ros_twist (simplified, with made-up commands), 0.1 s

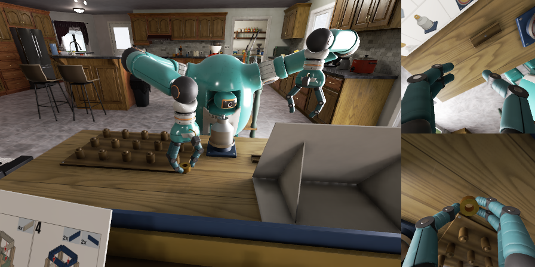R 594 -159 82, 1 -2 -100, 50 -87 2, 26, tips 0 -22 145, 12 21 146, -12 21 146. L 421 265 205, 1 0 -100, -65 -76 0, 52, tips 0 35 146, 12 -34 147, -12 -34 147. Base. Camera 1097 -114 423, -91 0 -42, 0 100 0

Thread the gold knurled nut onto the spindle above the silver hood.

right_twist: {linear: {x: -0.077, y: 0.041, z: 0.043}, angular: {x: -0.02, y: 0.01, z: 0.74}}
right_gripper: {position: 0.011}
right_thumb: {thumb_x: 0.000, thumb_y: 0.000, thumb_z: 0.000}
right_index: {index_x: 0.000, index_y: 0.000, index_z: 0.000}
right_middle: {middle_x: 0.000, middle_y: 0.000, middle_z: 0.000}
left_twist: {linear: {x: 0.000, y: 0.000, z: 0.000}, angular: {x: 0.00, y: 0.00, z: 0.00}}
left_gripper: {position: 0.053}
left_thumb: {thumb_x: 0.000, thumb_y: 0.000, thumb_z: 0.000}
left_index: {index_x: 0.000, index_y: 0.000, index_z: 0.000}
left_middle: {middle_x: 0.000, middle_y: 0.000, middle_z: 0.000}
cmd_vel: {linear: {x: 0.000, y: 0.000}, angular: {z: 0.00}}
